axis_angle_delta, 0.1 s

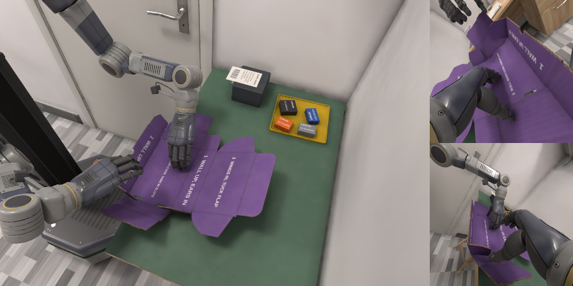R 443 -136 954, 13 41 -90, 33 84 42, 82, tips 15 -3 124, 21 92 125, 4 97 125, -12 97 122, -28 98 106. L 516 69 837, 14 -1 -99, -5 100 -2, 94, tips 15 7 124, 21 -102 125, 4 -101 126, -12 -102 122, -27 -99 105. Base. Camera 778 -391 1605, -19 56 -81, 94 35 2

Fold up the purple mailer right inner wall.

right position: 1.2 1.6 -0.9; rotation: -0.86 0.44 -0.26 5.8; gripper: 6.2; thumb: 0.0 1.2 0.0; index: 0.0 -1.2 0.0; middle: 0.0 -1.2 0.0; ring: 0.0 -1.1 0.0; little: 0.0 -0.6 0.3
left position: 0.0 0.0 0.0; rotation: -0.99 0.03 0.13 0.1; gripper: 9.6; thumb: 0.0 0.1 0.0; index: 0.0 -0.1 0.0; middle: 0.0 -0.2 0.0; ring: 0.0 -0.2 0.0; little: 0.0 -0.3 -0.1
base: 0.0 0.0 0.0
